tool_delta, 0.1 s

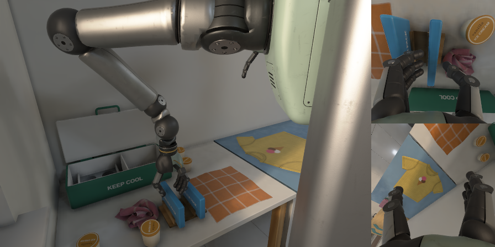R 324 112 918, 0 100 0, -98 0 22, 126, tips 0 -75 145, 23 74 147, 0 74 147, -23 74 147. L -68 463 608, 0 100 -1, -89 -1 -46, 39, tips 0 29 145, 23 -28 146, 0 -28 146, -23 -28 146. Base. Camera 573, -1 34 94, 100 3 0

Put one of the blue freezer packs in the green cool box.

R500499501500500500500 L500500516500500500486t500491500i500508500m500508500r500508500 B500500500
